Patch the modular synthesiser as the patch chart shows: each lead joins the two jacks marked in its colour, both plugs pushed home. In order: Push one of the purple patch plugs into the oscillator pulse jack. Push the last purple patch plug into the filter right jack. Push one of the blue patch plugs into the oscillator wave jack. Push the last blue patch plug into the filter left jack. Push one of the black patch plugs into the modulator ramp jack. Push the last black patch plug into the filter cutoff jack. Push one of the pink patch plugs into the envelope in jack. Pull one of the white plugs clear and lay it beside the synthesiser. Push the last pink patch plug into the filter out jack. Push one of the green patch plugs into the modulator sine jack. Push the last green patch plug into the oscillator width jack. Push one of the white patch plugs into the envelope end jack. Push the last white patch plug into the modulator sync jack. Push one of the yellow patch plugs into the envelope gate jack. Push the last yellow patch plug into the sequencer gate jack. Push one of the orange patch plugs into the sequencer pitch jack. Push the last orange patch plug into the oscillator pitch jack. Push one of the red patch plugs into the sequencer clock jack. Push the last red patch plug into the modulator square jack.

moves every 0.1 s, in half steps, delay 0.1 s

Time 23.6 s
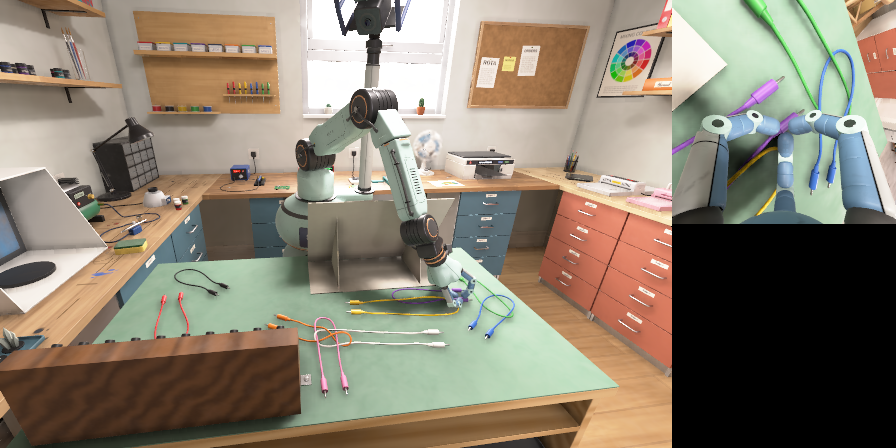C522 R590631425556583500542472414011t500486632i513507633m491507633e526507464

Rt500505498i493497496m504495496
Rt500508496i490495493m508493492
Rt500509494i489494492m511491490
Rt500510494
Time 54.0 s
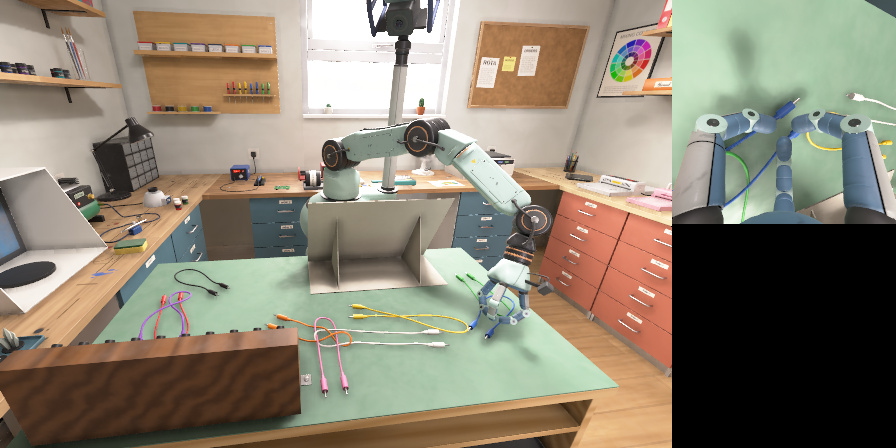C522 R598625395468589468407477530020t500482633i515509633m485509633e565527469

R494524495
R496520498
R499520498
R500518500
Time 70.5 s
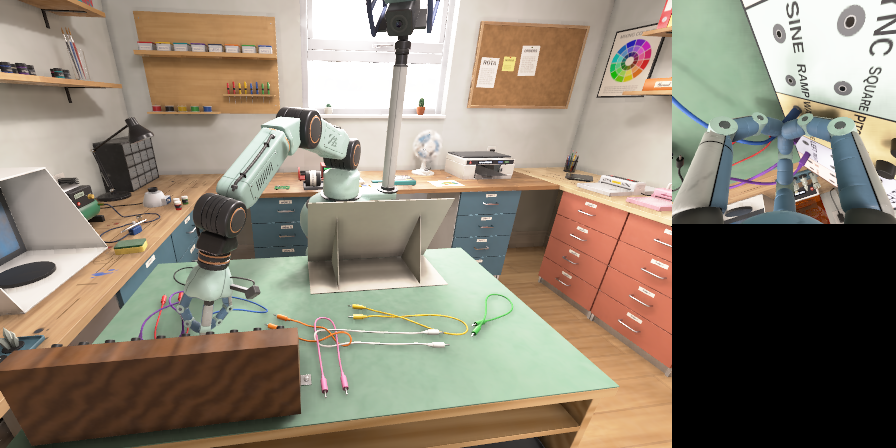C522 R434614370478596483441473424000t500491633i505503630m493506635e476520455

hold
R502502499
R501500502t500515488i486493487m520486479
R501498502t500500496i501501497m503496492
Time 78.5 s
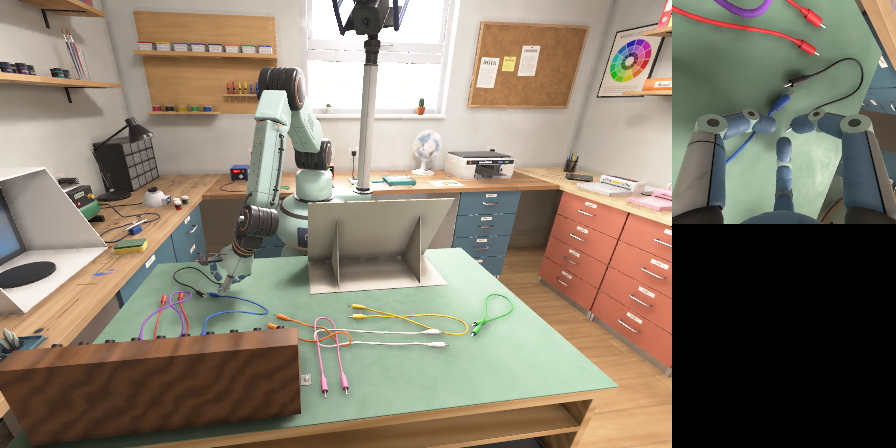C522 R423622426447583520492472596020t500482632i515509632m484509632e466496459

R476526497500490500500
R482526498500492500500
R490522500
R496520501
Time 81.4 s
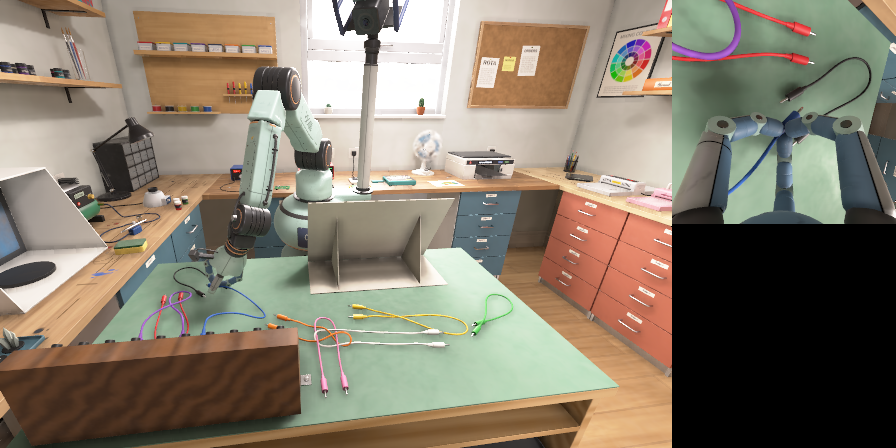C522 R418621425447584514510490599005t500490632i509505631m491506632e463496459

R501452480454570508500i496498498m506496496
R501452477453572506500t500505497i496498498
R500452476453572506500
R499456474455572505500m506495496
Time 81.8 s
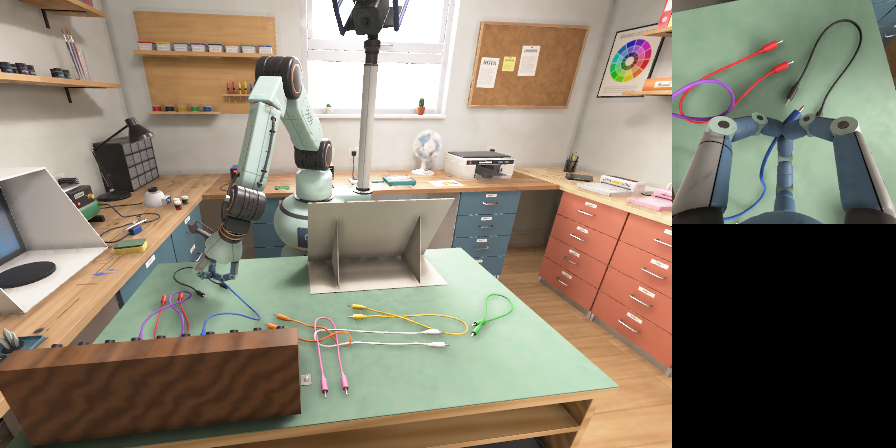C522 R418611420450586511559524578002t500491632i506504629m491507632e464490464

R500458468453574503500
R499460467455572502500
R499462464455572502500
R497466461454572500500
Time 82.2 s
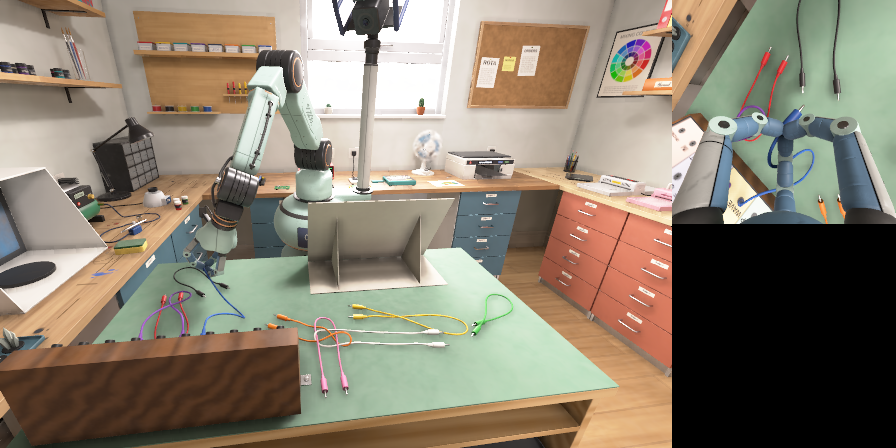C522 R418602413453588507587544523002t500491632i506504629m492507633e464486468

R496472456456572499500
R495474455456574496500
R496478452456574496500
R495482450458574495500
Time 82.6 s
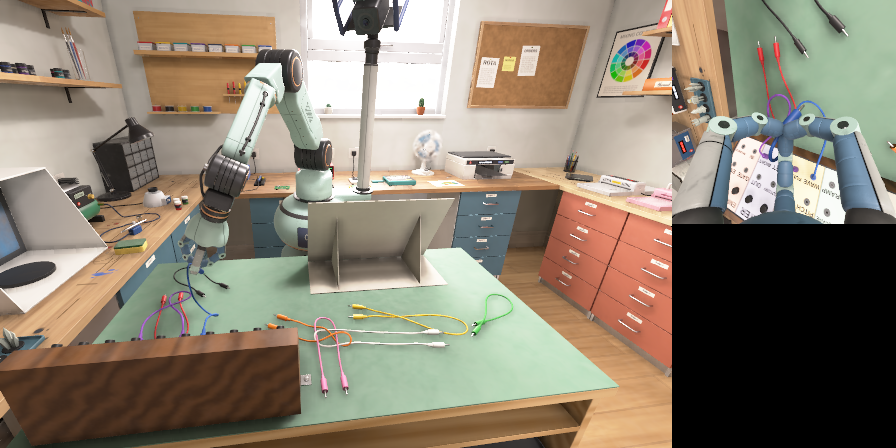C522 R418596404457590502583540460002t500491632i506504629m492507633e463485468

R495488450458574492500
R495492447459576490500
R495498447462574490500
R492504447463576489500
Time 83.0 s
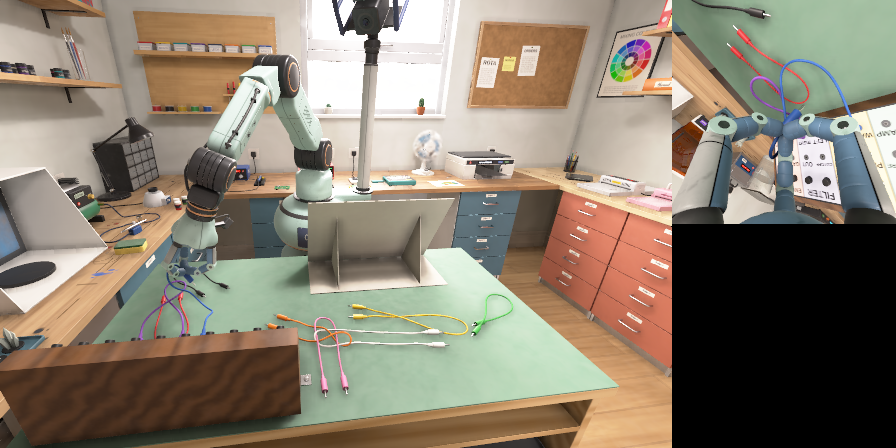C522 R417593392462593497546516413002t500491632i506504629m492507633e462489466

R493510449464576486500
R493516449464576486500
R493524451467578484500
R495532455469576483500
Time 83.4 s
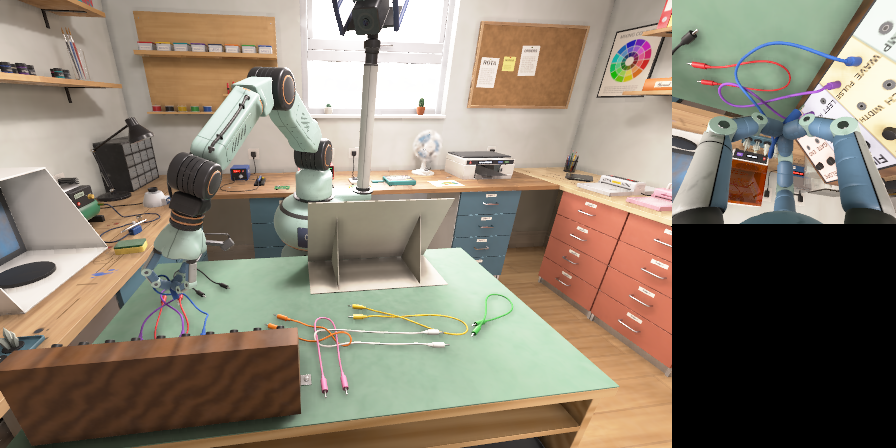C522 R416596381468595492490488401002t500491632i506504629m492507633e459496460

R495540462474572484500
R498544470480564485500
R500544478488538489500
R500540486
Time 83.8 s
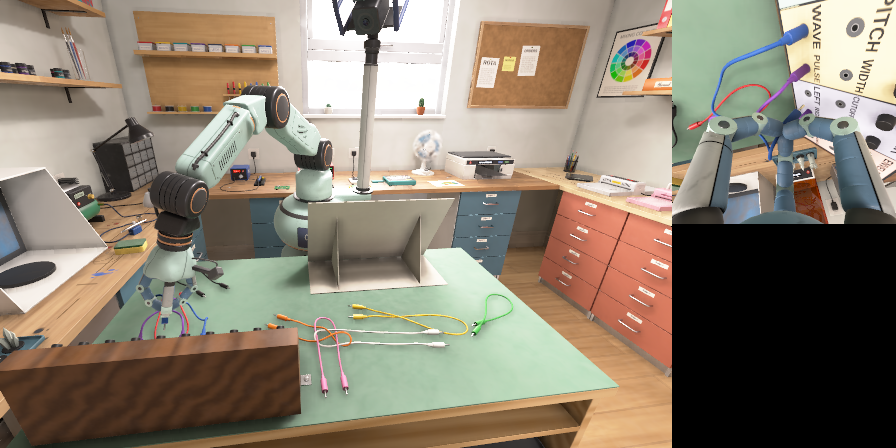C522 R415605373475596490442477422002t500491632i506504629m492507633e455507455

R500524493i498499500m505495496
Rt500504498i499499500m504496497
hold
hold
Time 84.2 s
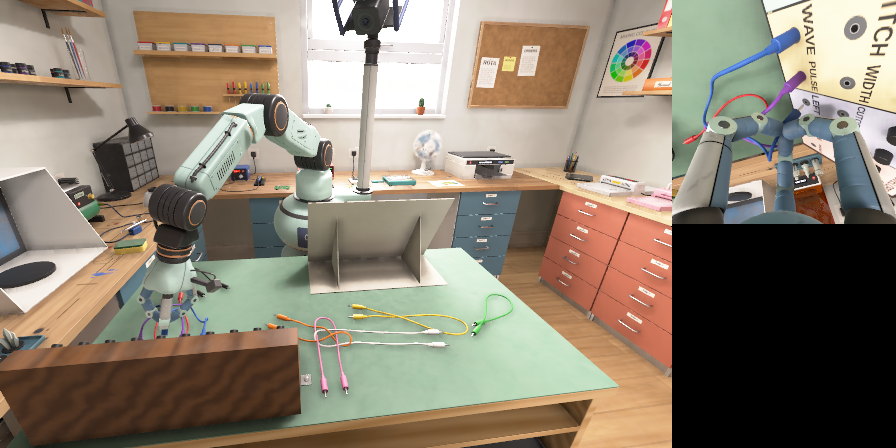C522 R415609372476596490441477423002t500491633i506504630m492507633e454512453

hold
R498508494
R496514491
R497512492
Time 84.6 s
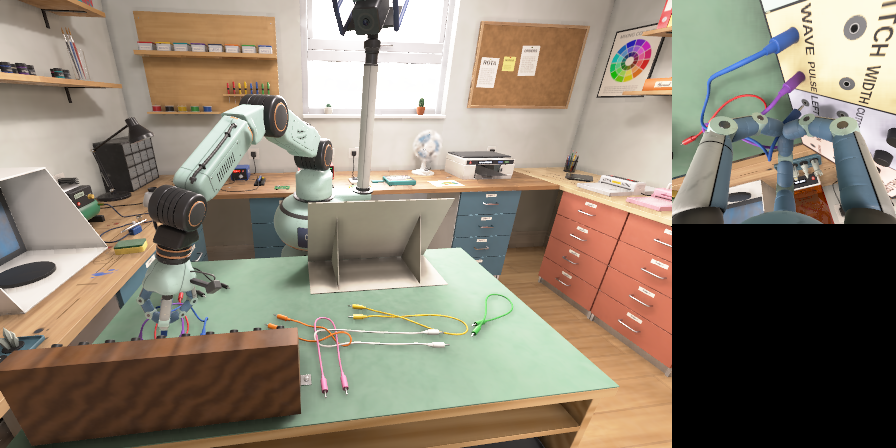C522 R415610371476596490441477423002t500491633i506504630m492507633e454512452

hold
hold
Rt500505497i498499499m505495496
Ri497498499m506495495
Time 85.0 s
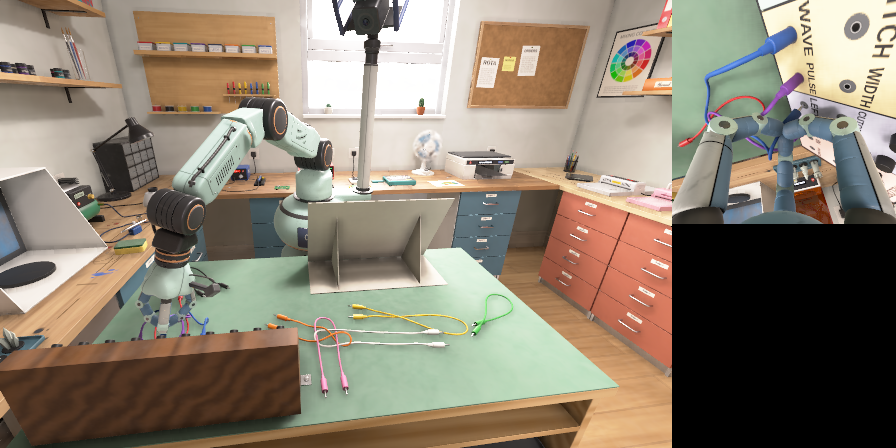C522 R415611370476596490441477423002t500491633i506504630m492507633e454514452

R499500498t500504497i499499499m505495496
R495504496i498499499
R489510495t500505497
R491510497
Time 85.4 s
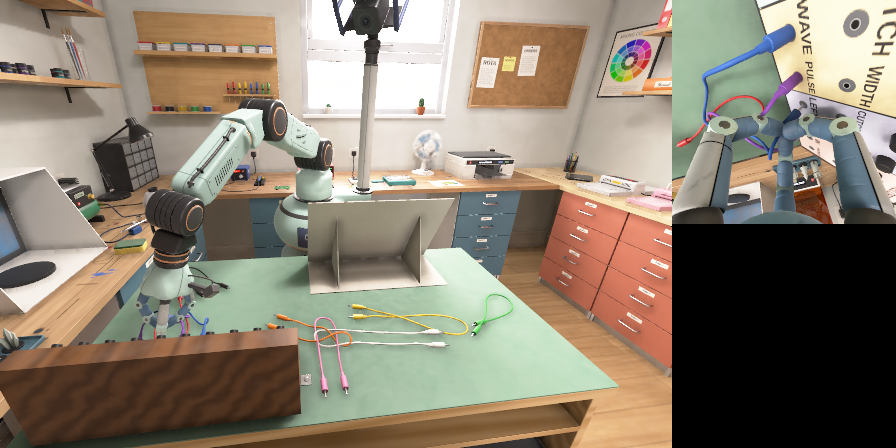C522 R414611370476596490441477423002t500491633i506504630m492507633e454515452

R492508498
R494506499
R496506498
R504504495
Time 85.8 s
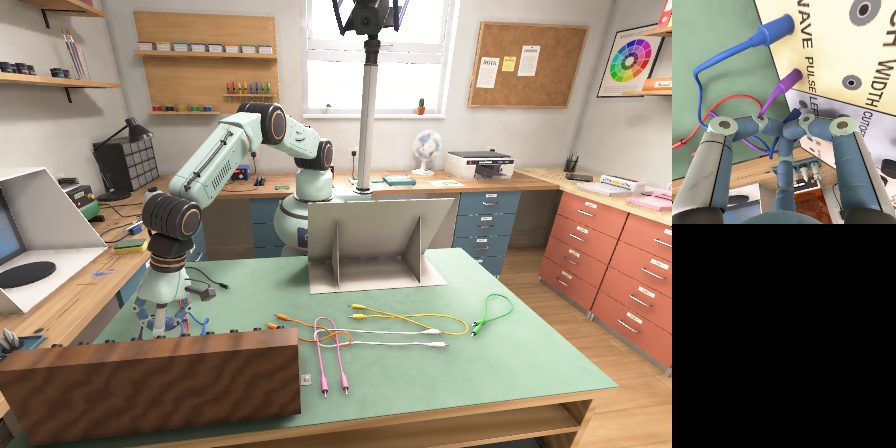C522 R413613370476596490441477423002t500491633i506504630m492507633e453517451

R511504492i498498499m506494495
R510506490t500506496i497498498m507494494
R506510488i496497498
hold
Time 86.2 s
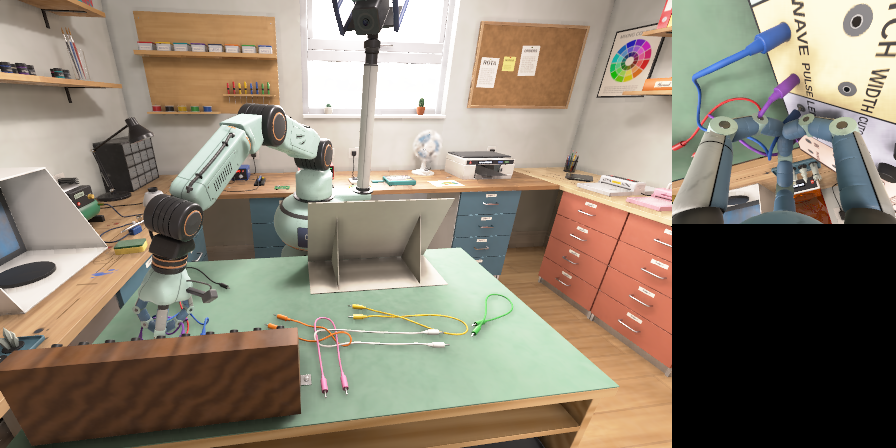C522 R414613369476596490441477423002t500491633i506504630m492507633e453518451

hold
hold
R503506493
R503508491t500511492i491495492m513491488
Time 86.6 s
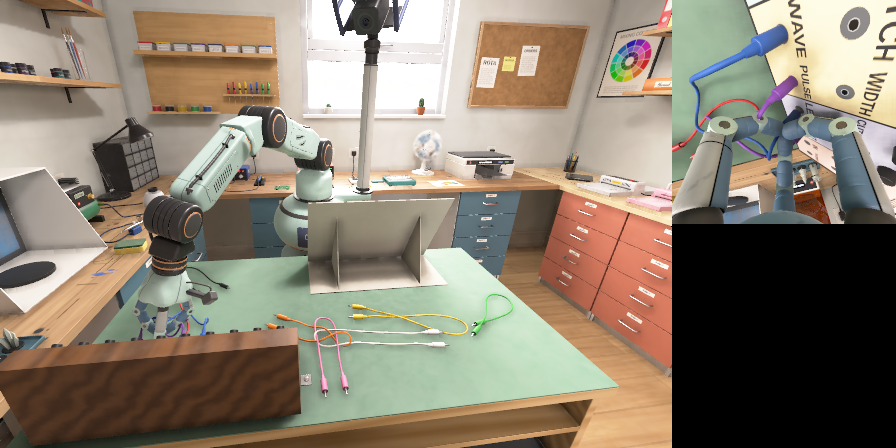C522 R414614368476596490441477423002t500491633i505503630m491506633e453519450

R503512491t500517487i484491485m520487480
R504514488t500519484i482489481m523485475
Ri482489482
R504512488
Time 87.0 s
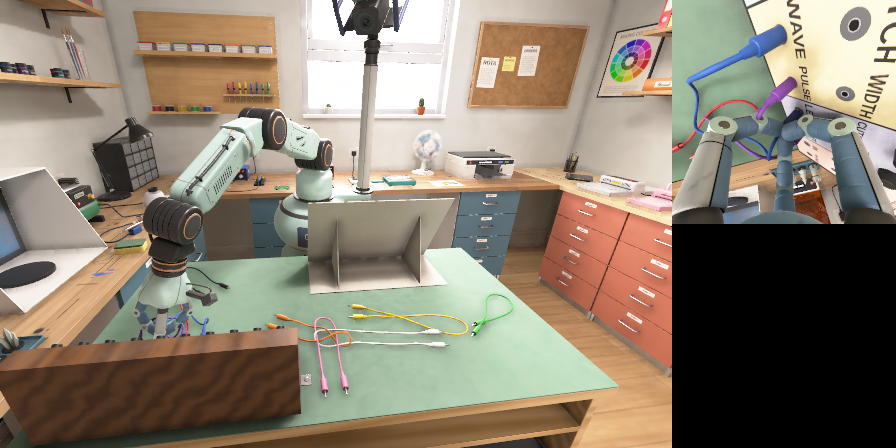C522 R414614368476596490441477423001t500491633i504503629m491506633e453520450

hold
hold
R503504498m523485476
R501500502t500514489i488492489m518488483
Rt500499497i502500499m503497494
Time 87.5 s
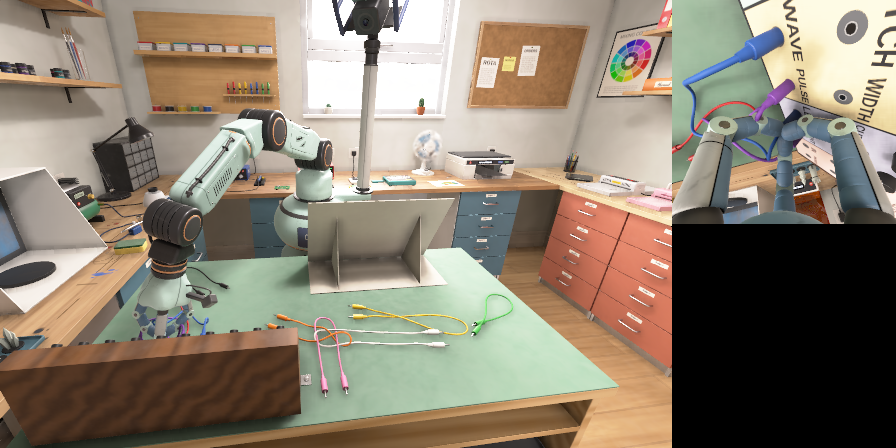C522 R414615367476596490441477423001t500491633i504503629m491506633e453520450

Rt500490501i512506503m492503499
Rt500488501i514507503m490504499
Rt500489501m490505501
Rt500493500i505503502m495502501
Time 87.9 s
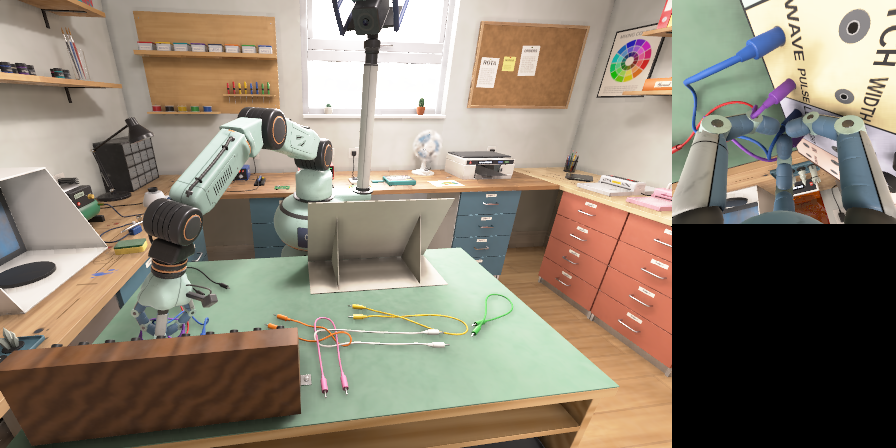C522 R414615367476596489441477423015t500483633i513507631m487508631e453520450

Rt500495500m499500501
Rt500497500i503502502
Rt500499500
Ri503503502
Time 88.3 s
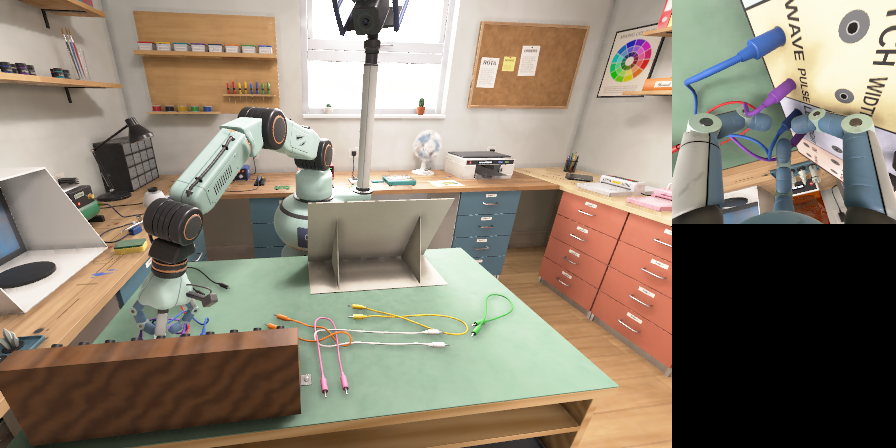C522 R414615368476596489441477423025t500477632i516509632m482510633e453520450

Rt500501500
Ri504503502
Rt500502501i504503502
R502498499
R507478500500498500500i504503502
R512454504499494498500t500501500i504503502
R512430521499480491500i501500500
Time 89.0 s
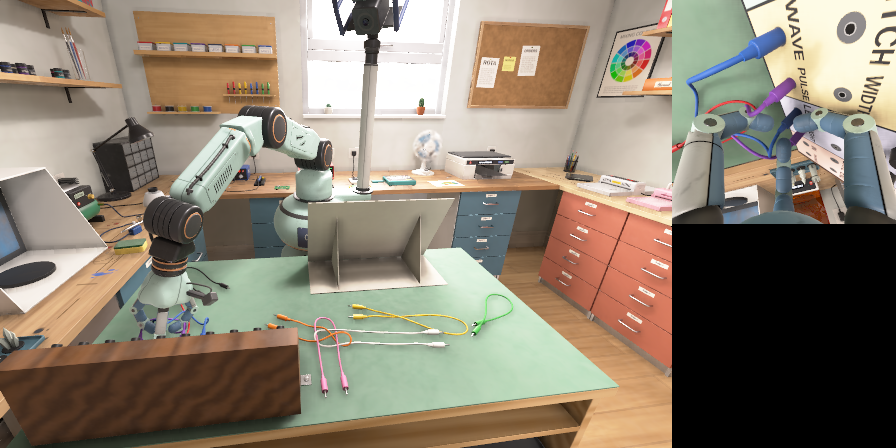C522 R415613368476596489442477422026t500479633i518511633m483510633e454518450

R507422541503464483500i498499499
R497446573506460477500
R490482597508462473500
R486504610507464471500t500504498i495497497m505497497
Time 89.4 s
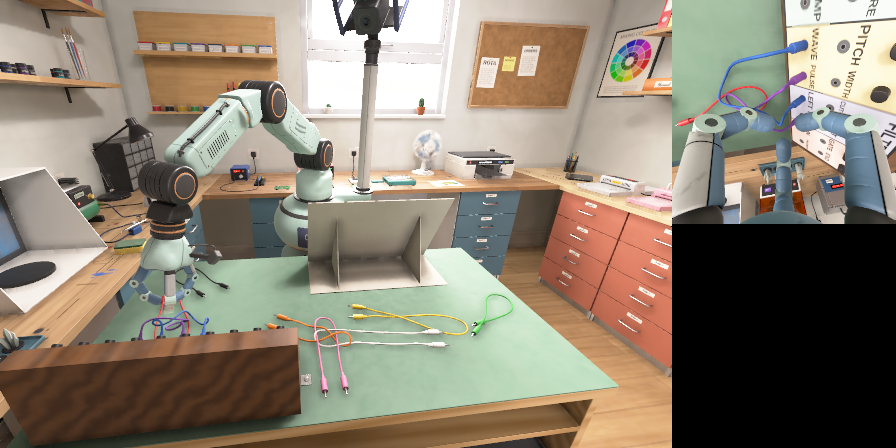C522 R417599376489598486458483411025t500480633i518511633m483510633e452502459

R486514610504466471500t500500499i499499499m501500499
R484520611501468470500t500505497i493495496m507496496
R483524612497472471500t500499501i501500501m499501501
R484526613489476471500t500503499i495497498m505497498
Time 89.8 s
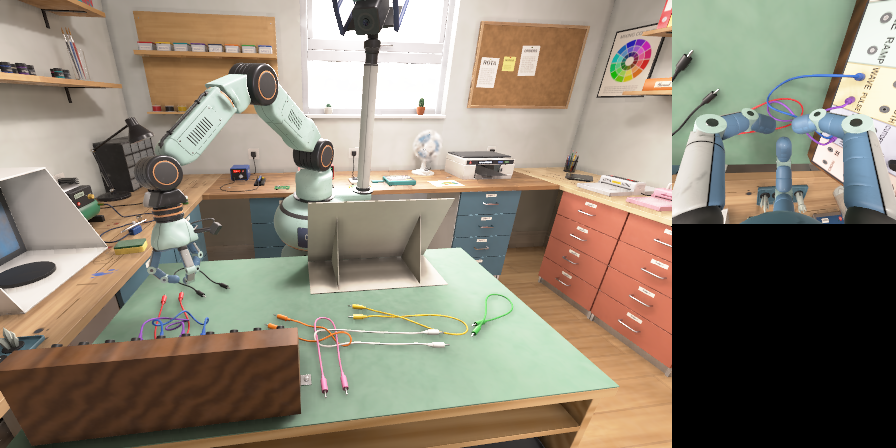C522 R414601400513599489479492402019t500482631i515509631m486508631e444493469

R486526612485480471500t500499502i502502502m497502503
R487530611482486474500
R489538607480488478500i503502502m497502502
R496550596479490480500
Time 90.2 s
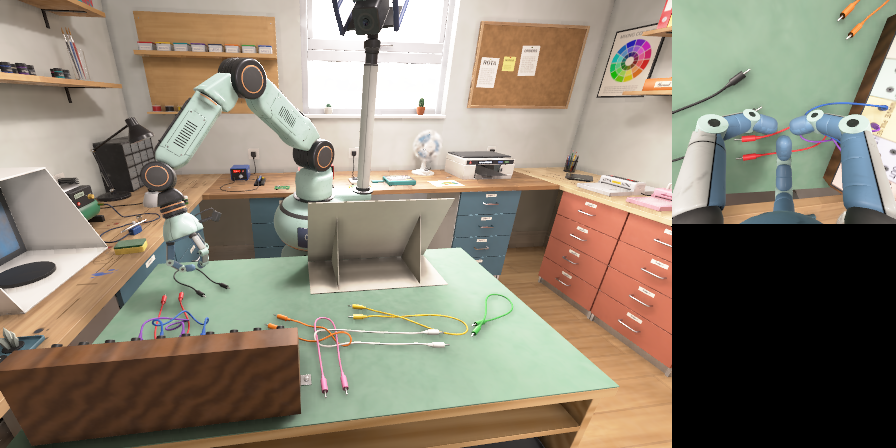C522 R412607424535592482492484402017t500483632i514508632m486508632e434489479

R504558575480492482500
R508556543488494486500
R509546513497496492500
R507526500
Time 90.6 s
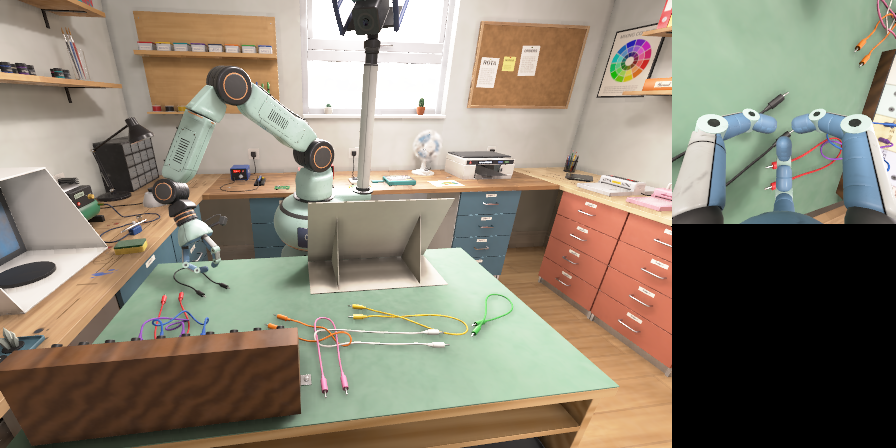C522 R412618440548583472494471404020t500482633i515509633m485509633e423494484

hold
hold
hold
R509512499502504499500
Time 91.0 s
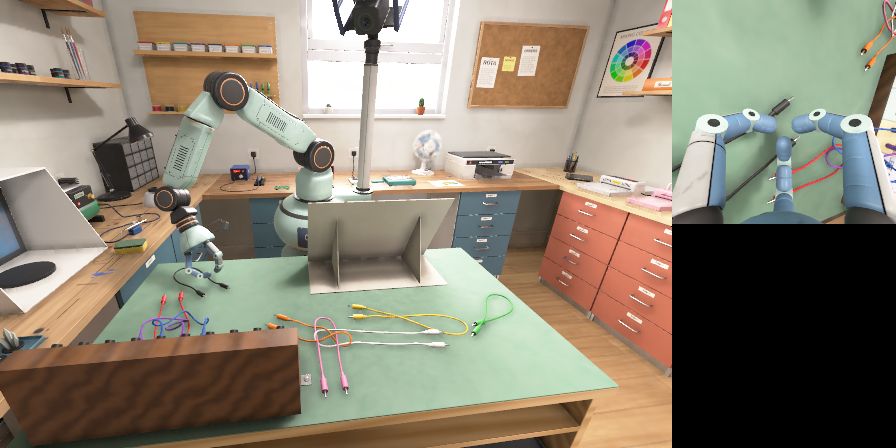C522 R413622440549583473495471404020t500482633i515509633m485509633e422497483

R518526497502506499500
R518528497501506502500
R513524498501506502500
R507522500
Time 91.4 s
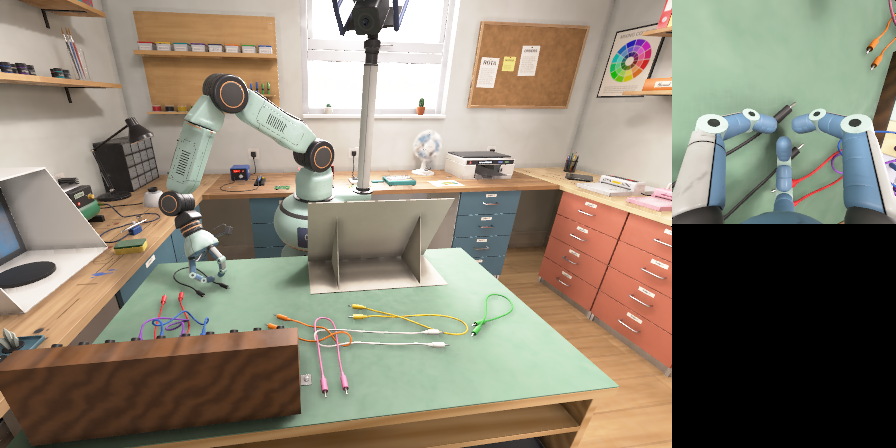C522 R416626439548583472491472404020t500482633i515509633m485509633e422499481

R504520499
R502520499
R500518500
R498512501
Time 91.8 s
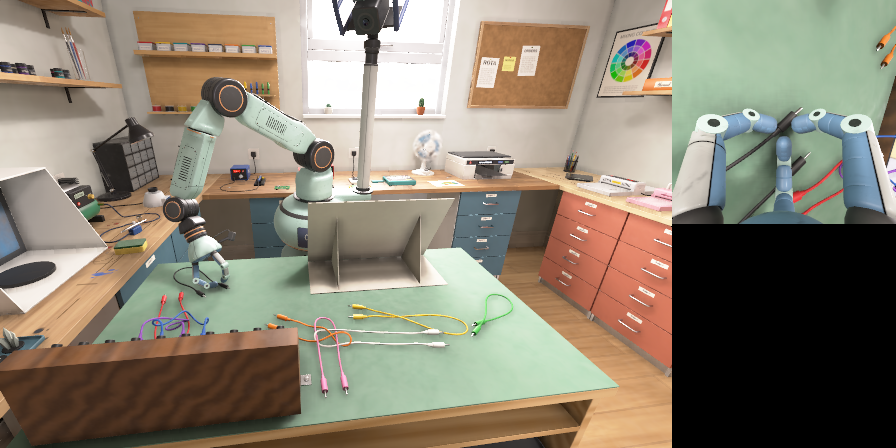C522 R417630439548583471490473404020t500482633i515509633m485509633e421501479

hold
Rt500498501m499499500
R499506498497500499500
Rt500497501
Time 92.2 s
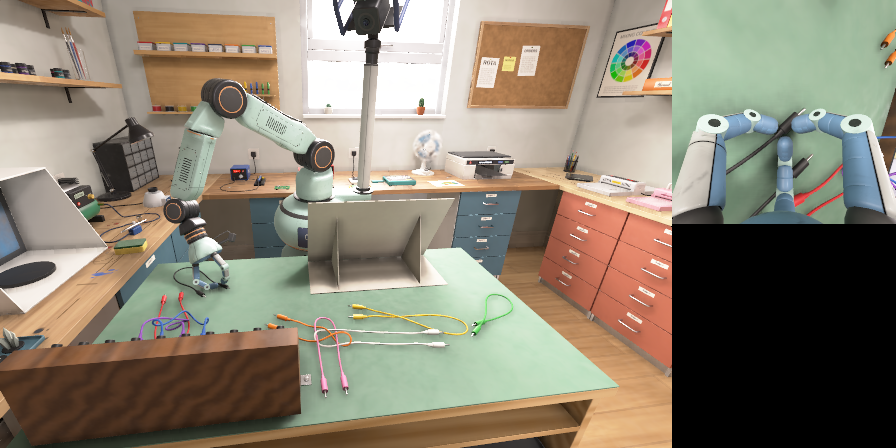C522 R417631439547583472490473404019t500484632i515509633m485510632e421502479

Rt500497502
Rt500503501i496497500m503497500
Rt500504501
Rt500504501i496497500m504497500
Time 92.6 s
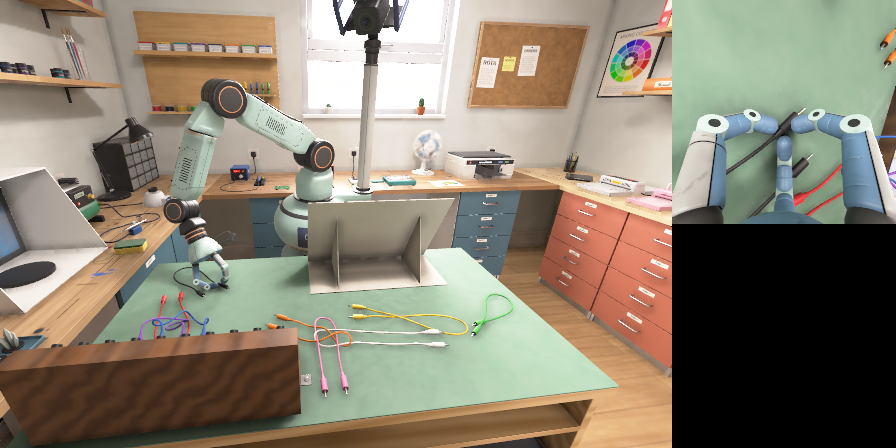C522 R417631439547583471490473404016t500484632i514508633m486509632e420502479

Rt500504501i495498500m504497501
Rt500504501i499500500
Rt500504500m504497500
Rt500501499i498500499m502499498
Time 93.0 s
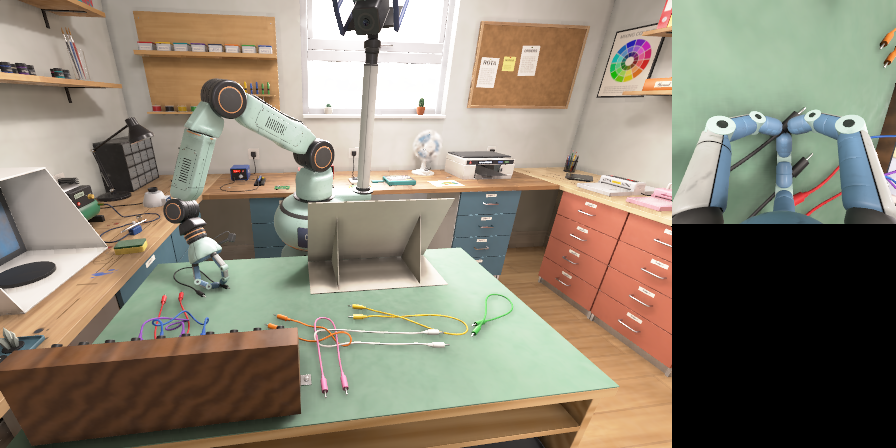C522 R417631439547583471490472405009t500489633i512507633m490506634e420502479

Rt500502497i495497497m504497496
Rt500503497i494497497m505496496
hold
Ri496498499
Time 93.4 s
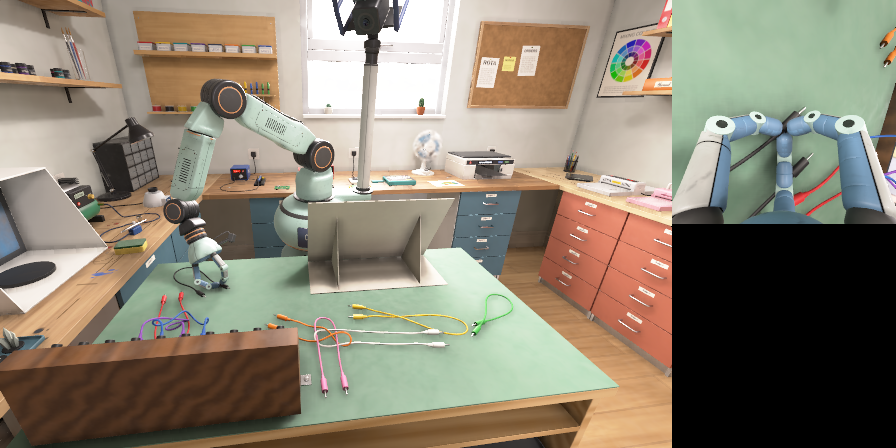C522 R417631439547583470490472405008t500489633i511506631m490506633e420502479

Rm505496496
hold
Ri498498500
hold
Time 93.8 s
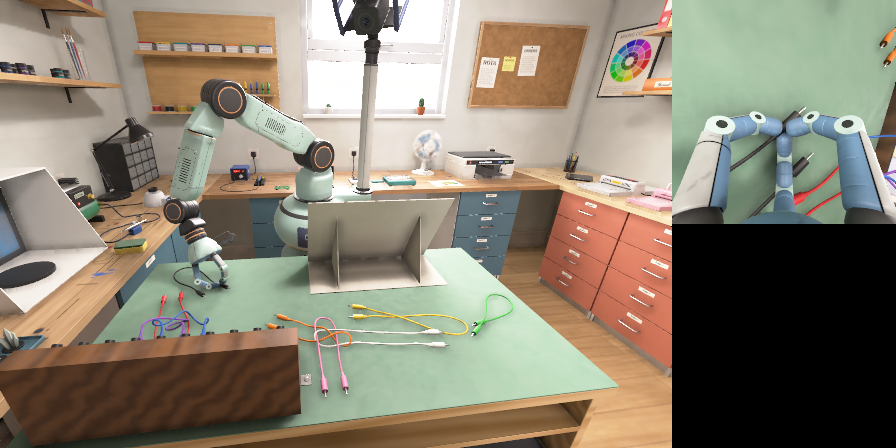C522 R417631439547583470490472405007t500489633i510506631m490506633e420502479

R503502501
R503488501498500501500
R502468496499500503500
R509442484504504502500t500504497m504496496
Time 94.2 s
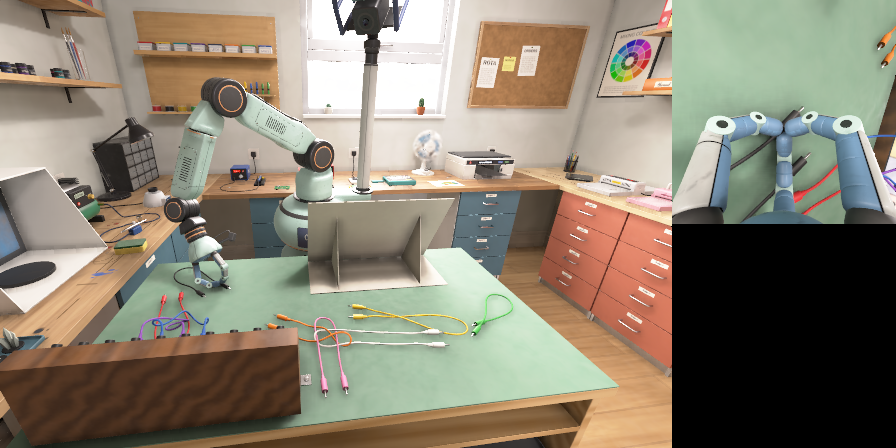C522 R417629439547583470490471405005t500489632i509505631m491506633e421501480

R517428469512510504500t500504498i497499499m505497497
R526426446531522503500
R535432424547536501500i496499498m506496496
R540442414552544508500t500505497i496498498
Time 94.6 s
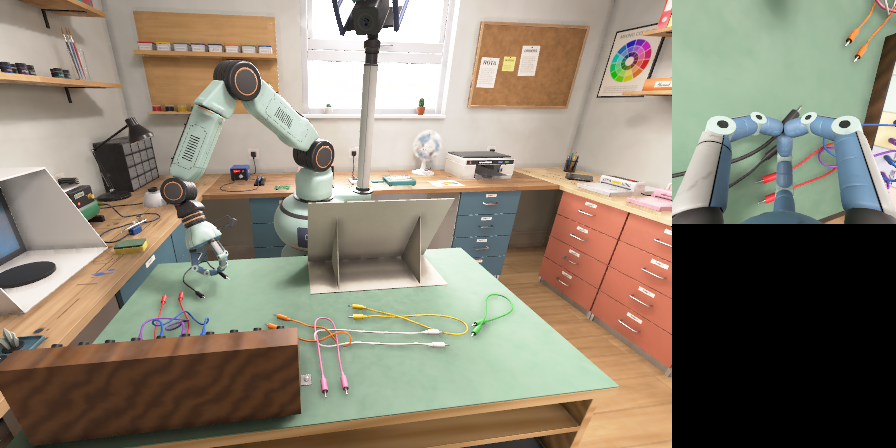C522 R421614431542588479479487403004t500490633i508504631m491506633e431490480

R544448409551552518500m507495495
R545454408543558526500t500505497i497498498
R547460406534562532500
R546470405525566536500i498499499
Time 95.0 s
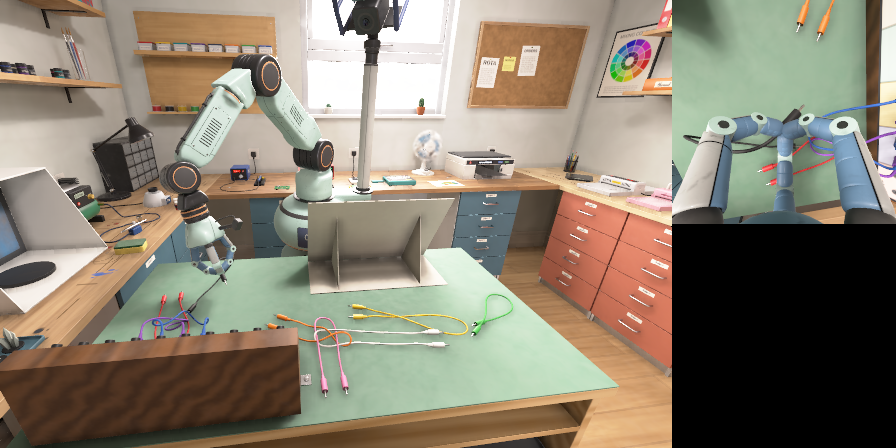C522 R430604411522597498442512419002t500491633i506503630m492506633e447488472

R545482403513560537500
R544490402500532524500t500505497
R543498404490504510500i497498499
R536518412488492504500
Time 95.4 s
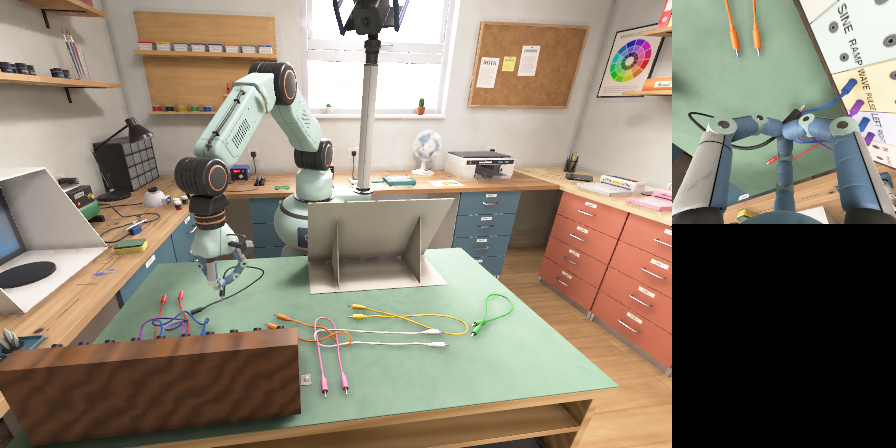C522 R440600390501600502418502443002t500491633i506504630m492506633e459493462

R530536423490492502500
R517544451494494499500
R507542478
R498526494
